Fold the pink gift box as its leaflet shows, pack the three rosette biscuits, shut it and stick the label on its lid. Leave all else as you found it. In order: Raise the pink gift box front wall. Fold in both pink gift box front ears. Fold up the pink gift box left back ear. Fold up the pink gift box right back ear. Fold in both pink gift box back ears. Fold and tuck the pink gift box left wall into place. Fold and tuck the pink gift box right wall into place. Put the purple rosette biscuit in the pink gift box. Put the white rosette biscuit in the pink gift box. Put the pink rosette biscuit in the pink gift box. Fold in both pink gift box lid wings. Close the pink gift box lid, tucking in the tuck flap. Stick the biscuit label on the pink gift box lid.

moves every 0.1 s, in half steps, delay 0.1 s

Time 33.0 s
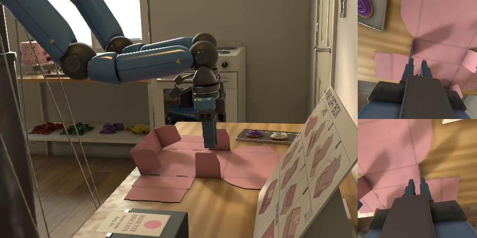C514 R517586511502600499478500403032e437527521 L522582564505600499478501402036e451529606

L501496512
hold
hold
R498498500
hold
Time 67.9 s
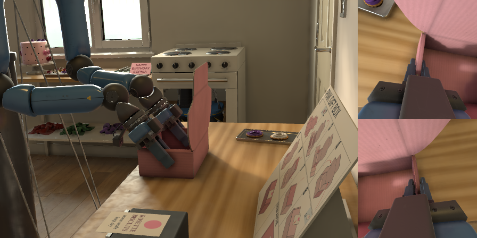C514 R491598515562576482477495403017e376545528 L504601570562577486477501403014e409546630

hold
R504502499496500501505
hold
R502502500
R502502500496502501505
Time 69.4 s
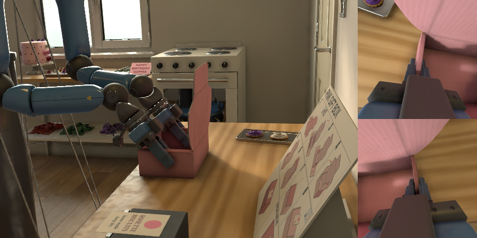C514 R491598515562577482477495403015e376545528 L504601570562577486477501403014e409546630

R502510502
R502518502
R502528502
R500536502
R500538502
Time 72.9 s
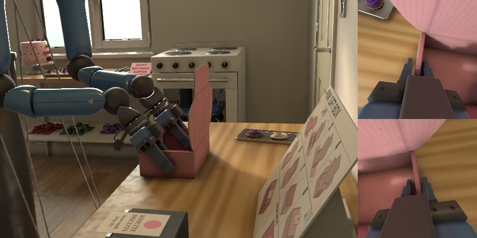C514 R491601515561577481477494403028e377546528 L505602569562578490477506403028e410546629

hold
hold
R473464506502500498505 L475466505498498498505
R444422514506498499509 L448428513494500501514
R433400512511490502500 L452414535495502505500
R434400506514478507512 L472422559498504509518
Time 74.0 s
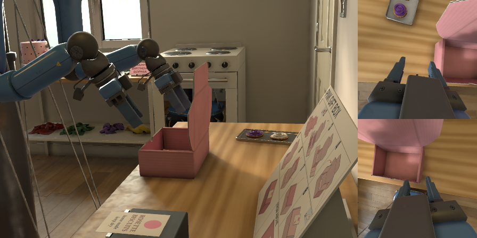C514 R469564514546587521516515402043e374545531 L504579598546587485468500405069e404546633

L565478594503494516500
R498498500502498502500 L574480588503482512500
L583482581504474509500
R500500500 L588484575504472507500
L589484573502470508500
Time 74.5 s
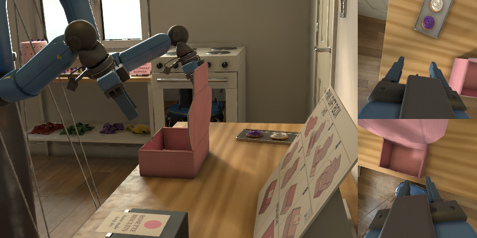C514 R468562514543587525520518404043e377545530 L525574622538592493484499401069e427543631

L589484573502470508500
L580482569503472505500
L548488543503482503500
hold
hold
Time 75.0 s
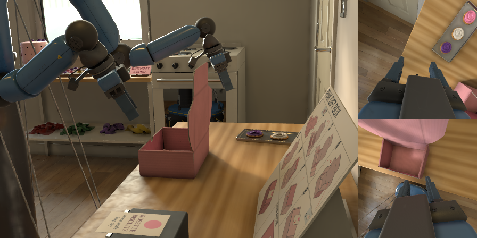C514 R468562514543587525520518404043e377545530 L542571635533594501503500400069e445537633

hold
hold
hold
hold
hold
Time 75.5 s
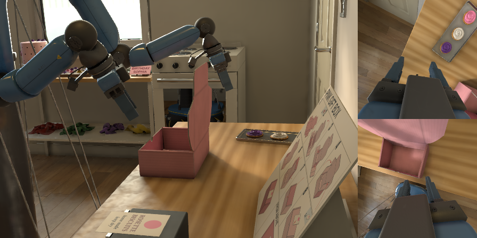C514 R468562514543587525520518404043e377545530 L541571635534594501503500400069e445537633

hold
hold
B505497497
B512491493
B520484488
R505504493 B526480485
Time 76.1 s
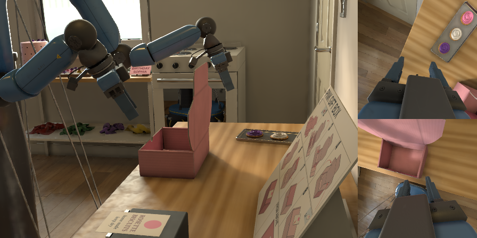C514 R469562510544587524518517403043e380545525 L544570630534594500502500400069e449537627

L505502493 B530478483
R501502496500500500500 B530478483
B527480484
B520484488
B513490492
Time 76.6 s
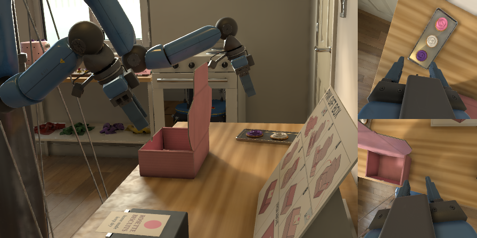C514 R477563488545587521512518402043e388545510 L560571603534594499495501400069e464537607

hold
hold
hold
hold
hold
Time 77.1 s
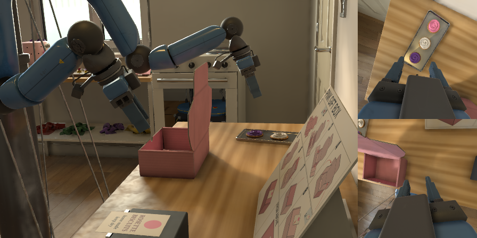C514 R477562486545587520511517402043e388545509 L561570600534594498495500400069e465537606

hold
hold
hold
hold
hold
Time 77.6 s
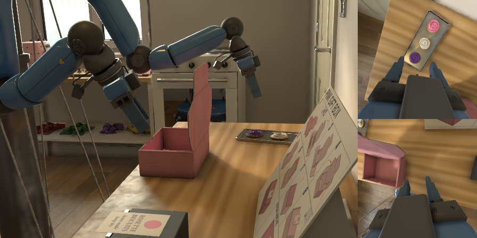C514 R478562485545587521511517402043e388545509 L561571600534594499495500400069e465537606

L500500500
R500510498e500510500 L500508498e500510500
R500524498e500524500 L500524498e500524500
R500538500e500536500 L500538500e500536500
R500548502e497540503 L500548502e498542500
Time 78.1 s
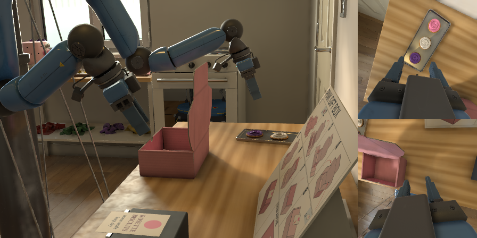C514 R477566485545587521511517402043e388550509 L561574600534594499495500400069e465542606

R500550502e497540503 L500550502e498542500
R500542500e498540500 L500544500e498540500
R500538500e500540500 L500538500e500540500
R500538500e500540500 L500538500e500540500
R500536500e502540500 L500536500e500540500
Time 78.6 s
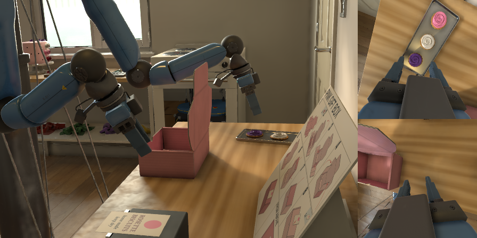C514 R477579485545587521511517402043e387561509 L561587600534594498495500400069e465553606

R500528500e505540497 L500528500e502538500
Re505526497 Le504524499
hold
hold
hold
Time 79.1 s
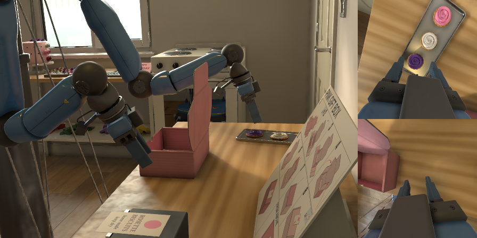C514 R478583485545587521511517402043e388567509 L562592600534594498495500400069e465559606

hold
L498522502
L497544505
L499548504
L498542502500502498500
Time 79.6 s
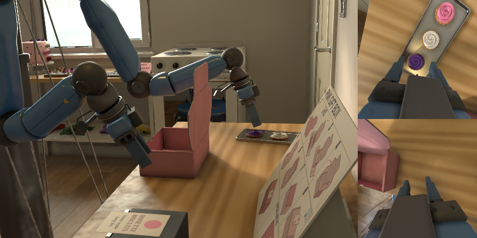C514 R478584485545587521511517402043e388567509 L561598600534594499495500400069e463559606

L498538500
L498532500
L500518500
hold
hold
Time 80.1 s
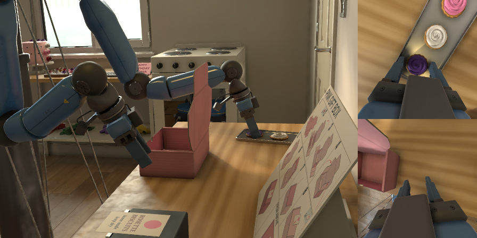C514 R477584485545587521511517402043e388567509 L561606601535594498494500400069e462560607

hold
L500504500500500502497
hold
L500504500500500500500
L500504500500500500497
hold
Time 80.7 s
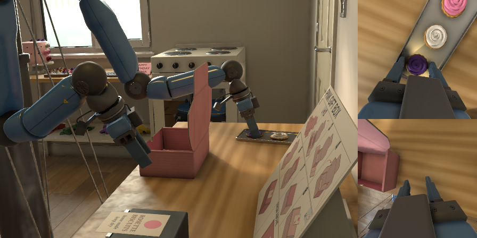C514 R477584485545587521511517402043e388567509 L561606601534594498494500400064e462560607

L500504500500500500497
hold
L500504500500500500497
hold
L500504500500500500497
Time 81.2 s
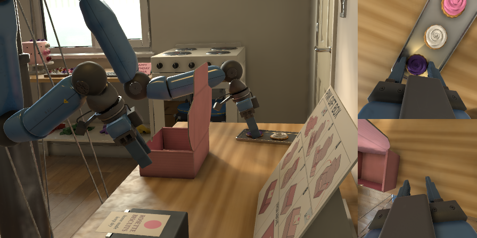C514 R477584485545587521511517402043e388567509 L561606601534594498494500400058e462560607

hold
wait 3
L496450501
L484402501
L448402507500504500500
L408432511500510500500
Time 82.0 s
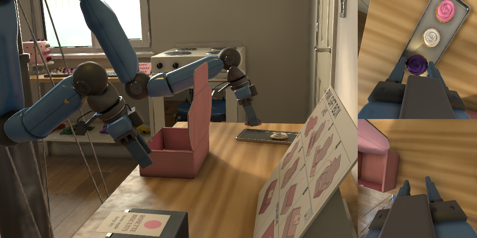C514 R478584485545587521511517402043e388567509 L556591601534594497492500400058e460561607

L384462514500512500500
L377480516500512502500
L374488515500512502500
L375490506500512500500
L381492480500510500500
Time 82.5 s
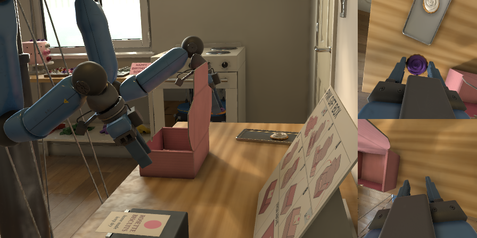C514 R478584486545587521511517402043e388567509 L523584604534594494481500402058e432567609

L395494449500510502500
L419496417
L443500394
L456502381
L460500378
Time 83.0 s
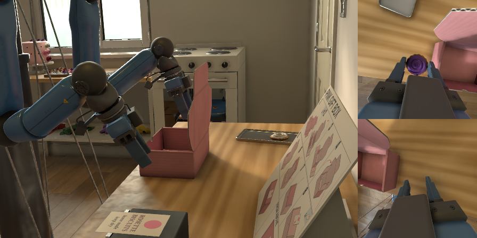C514 R477584485545587521511517402043e388567509 L502584581533594493477501403058e418567612

L460500378
L460500378
L460500378
L459502376
L459500376
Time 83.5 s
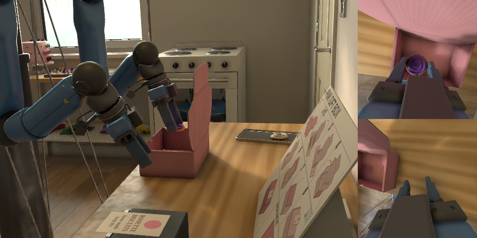C514 R477584485545587520511517402043e388567509 L492584547533594493477501403058e429567606

L462500388
L475498430
L491498475
hold
hold
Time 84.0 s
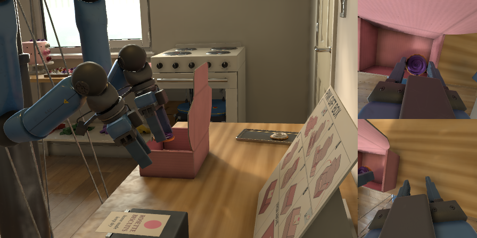C514 R477584485545587521511517402043e388567509 L487584531533594493477501403058e433566598

R500500500 L500534500
L500568498
L500580498
L500574500
L498556500
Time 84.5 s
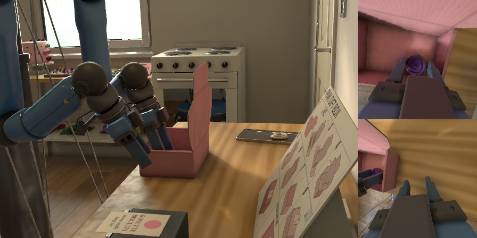C514 R477584485545587521511517402043e388567509 L487600531533594493477501403058e430567603

L498536500
L500518500
hold
hold
L500500500500500500508
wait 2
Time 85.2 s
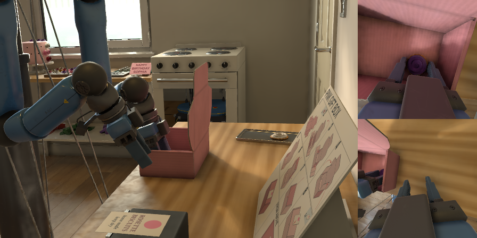C514 R477584485545587521511517402043e388567509 L487606531533594492477500403058e429567604

hold
hold
hold
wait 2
L500444500500500498500
L501392504499500496500
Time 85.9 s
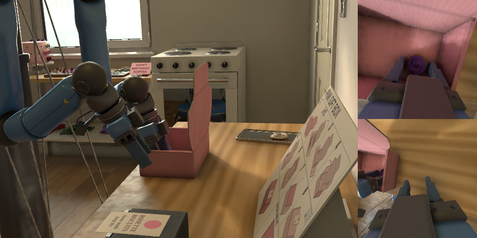C514 R478584485545587521511517402043e388567509 L487601531534594492477500403066e430567603

L508392529499502496500
L519416561499502496500
L530454594500502498500
L537486615500502502500
L540498622500504502500
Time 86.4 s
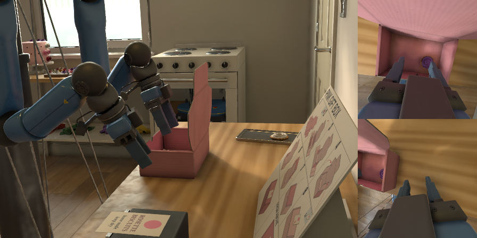C514 R477584485545587521511517402043e388567509 L493583550535593490475499403066e427567609

L541502624502504500500
L538502623502504500500
L538500623502504502503
L538500623
L542502622502502500500
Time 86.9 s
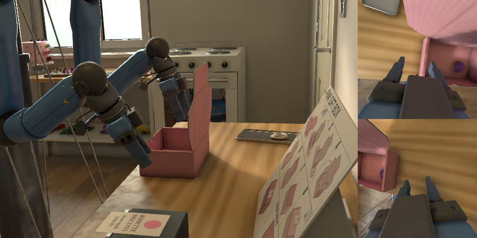C514 R477584485545587521511517402043e388567509 L503583584533594489471499404066e417567612

L549502616502502500500
L562502601502500502500
L589506555502494502500
L616508508502488500500
L627508483502486500500
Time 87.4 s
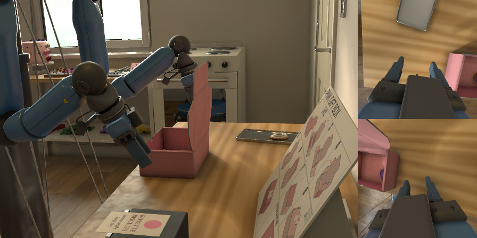C514 R477584485545587521511517402043e388567509 L524584603533594490474499403069e435567609

L627506473502484500500
L625506471502484498500
L625506473500484498500
L625508473500484500500
L625512471500486500500
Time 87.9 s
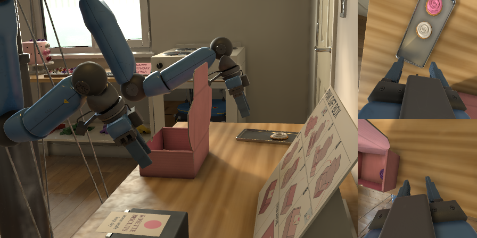C514 R477584485545587521511517402043e388567509 L559587596533594496488500401069e465558605

L619528473500490498500
L603542476500494498500
L560530485500496498500
L519508494
L502498500
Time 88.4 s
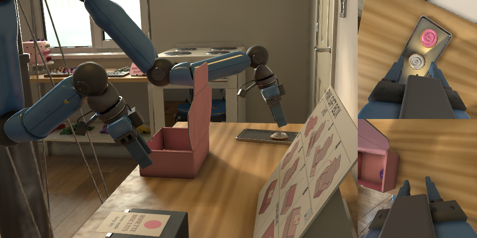C514 R478584485545587521511517402043e388567509 L580594591533594498494500400069e482548602

hold
L500504500
L502528500
L500552500500500498500
L500554500
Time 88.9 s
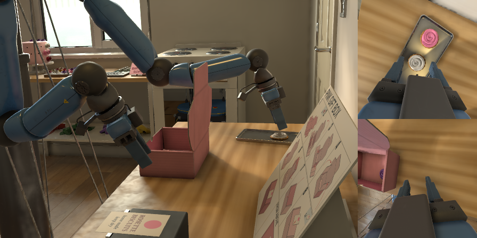C514 R478584485545587521511517402043e388567509 L581600591534594498494500400069e481549602

L498544500
L498524500
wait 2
L500502500500500500497
L500502500500500500496
hold
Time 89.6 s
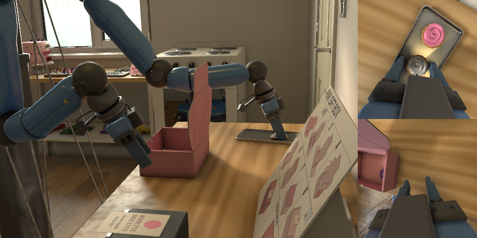C514 R477584485545587521511517402043e388567509 L580606591535594498494500400069e481549602

hold
L500502500500500500497
hold
L500502500500500500497
hold
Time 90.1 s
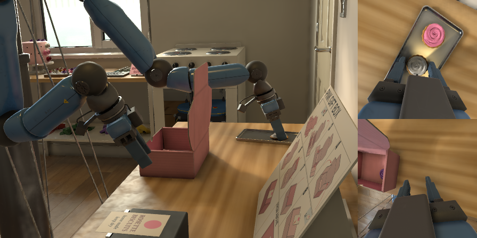C514 R477584485545587521511517402043e388567509 L580606591535594498494500400060e481549602

L500502500500500500497
hold
hold
hold
L498450500
L488402503500502502500
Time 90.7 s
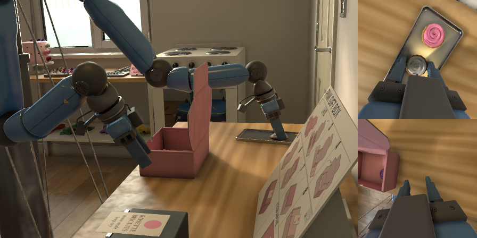C514 R477584485545587521511517402043e388567509 L580605591535594498494500400058e480549602

L453404510500504500500
L414434518500506500500
L393462525500508500500
L383482527500508500500
L381492527500508502500
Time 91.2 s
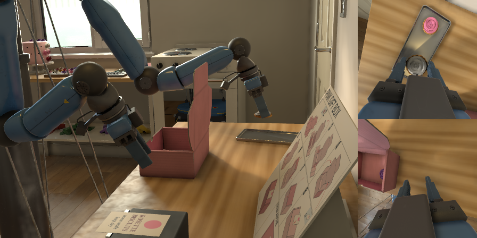C514 R477584485545587521511517402043e388567509 L561586595535594496489500401058e463560605

L381494527500508502500
L381492527500508500500
L381492525500510500500
L380492522500510502500
L382494511500508502500
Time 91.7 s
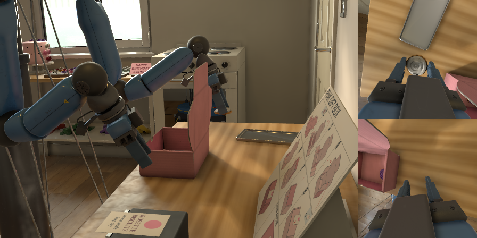C514 R478584485545587521511517402043e388567509 L528584602535594493481500402058e434567608

L394496473500506500500
L410498433500504500500
L431500406
L450502392
L457502384
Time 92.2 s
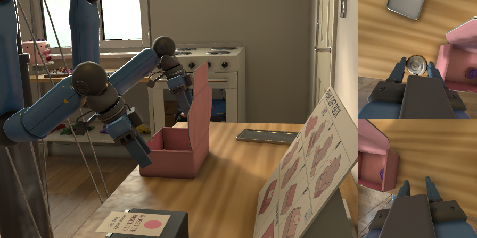C514 R477584485545587521511517402043e388567509 L504583587535594493477501403058e416566612

L459502384
L459502384
L459502392
L473500432
L491498475
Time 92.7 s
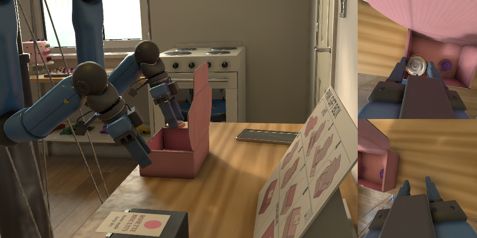C514 R477584485545587521511517402043e388567509 L493584558535594493477501403058e424567612

hold
hold
L500534500
L500570500
L500580500500502502500
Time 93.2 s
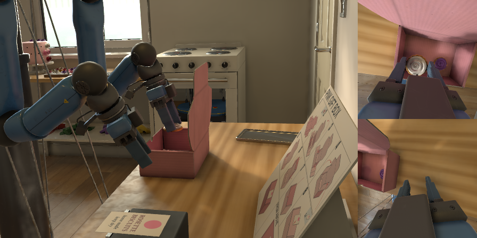C514 R477584485545587521511517402043e388567509 L493589557534594492477501403058e421567614

L500574500
L500556500
L498538500
L498518500
hold
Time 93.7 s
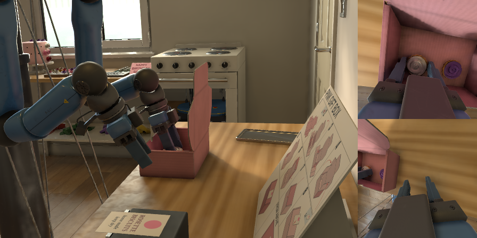C514 R478584485545587521511517402043e388567509 L493605557533594492476500403058e418566617

hold
L500498500500500500508
hold
hold
hold
hold
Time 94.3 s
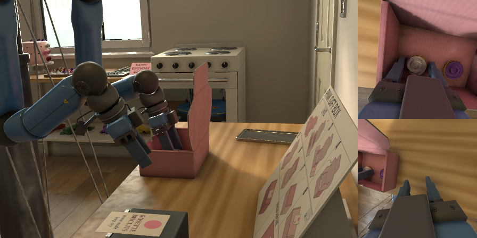C514 R477584485545587521511517402043e388567509 L493605557533594492476500403066e418566617

hold
L500446500499500496500
L503396503499500494500
L510394527
L520416555500502498500
L532452585500504500500
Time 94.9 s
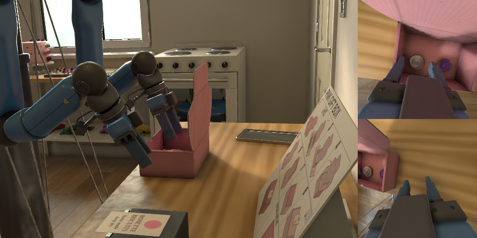C514 R477584485545587521511517402043e388567509 L494586561536593491476500403066e420567614

L541486608500506502503
L543500616502506502500
L542502618502504502500
L543502618502504502500
L552502608502504500500
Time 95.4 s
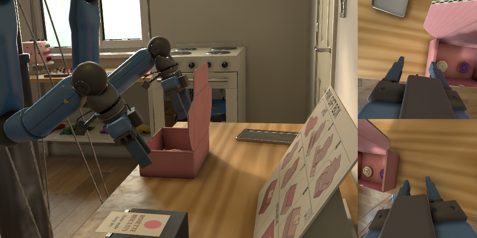C514 R477584485545587521511517402043e388567509 L505582590534593489471499404069e418567610

L577504572502500500500
L603506531502494498500
L616504498501492496500
L620504477501490494500
L620504468501488494500
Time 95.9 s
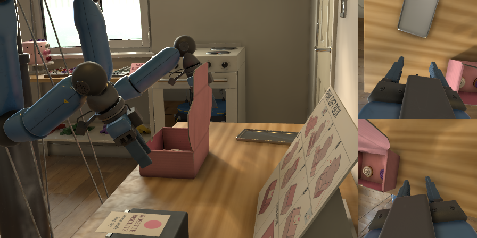C514 R478584485545587521511517402043e388567509 L530584602536593490473500404069e441566608

L620504466499488494500
L622504466499488494500
L622506468499488494500
L620504468499488494500
L620504466498490492500
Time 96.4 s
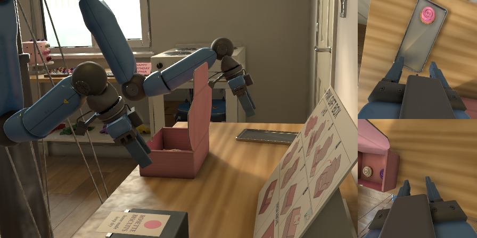C514 R478584485545587521511517402043e388567509 L563585593541591494484500401069e467557604

L620504466498490492500
L616508467499490494500
L599518473499492496500
L581532479
L566534482499498496500
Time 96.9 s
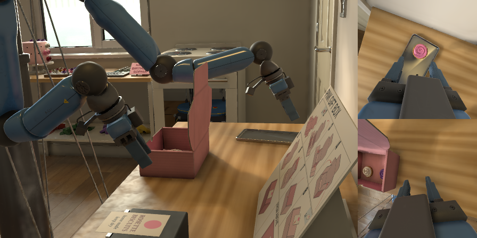C514 R478584485545587521511517402043e388567509 L594589586545589497493500400069e490540599

L536518488
L509504496
L500500498
hold
L500508498
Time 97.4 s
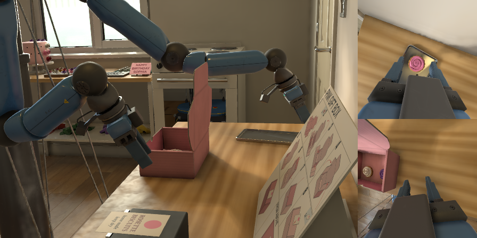C514 R477584485545587521511517402043e388567509 L600593584546589497493500400069e495536598

L502532498500498502500
L502554498
L500556498
L500544498
L500522498
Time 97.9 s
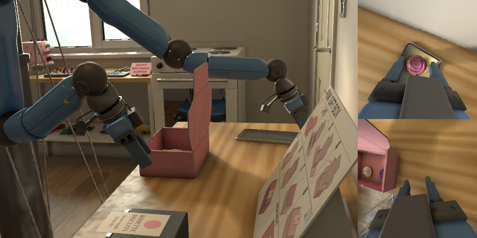C514 R478584485545587521511517402043e388567509 L601604583545589497494500400069e498532597

L500504500
hold
L500502500500500500497
hold
hold
L500502500500500500496
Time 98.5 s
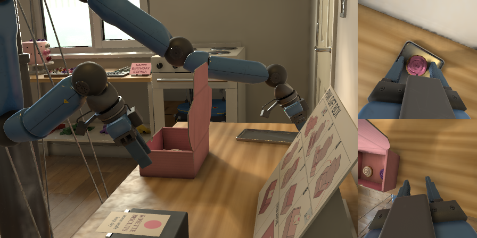C514 R477584485545587521511517402043e388567509 L601605583546589497494500400067e498532597

hold
L500502500500500502497
hold
L500502502500500500497
hold
